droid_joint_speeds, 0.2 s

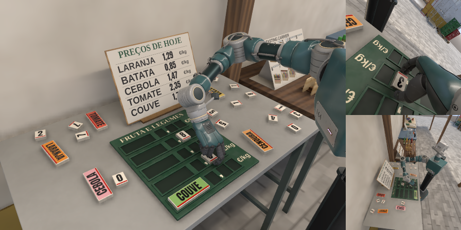R joints 76 47 -97 107 113 -69 -84, 378 -74 914, 1 0 -100, -71 71 -1, 54, tips 14 12 125, 24 81 126, 7 81 126, -10 40 61, -22 40 55. Torso joints 750. Base. Camera 450 584 1536, 8 -81 -58, -99 -12 3

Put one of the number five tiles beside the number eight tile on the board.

[0.08, 0.07, 0.07, 0.10, 0.07, -0.10, 0.05, 0.44, 0.000, 0.000, 0.000, 0.000, 0.000, 0.000, 0.000, 0.000, 0.000, 0.000, -0.001, 0.007, 0.000, -0.001, 0.007, 0.000, 0.000, 0.000, 0.00]
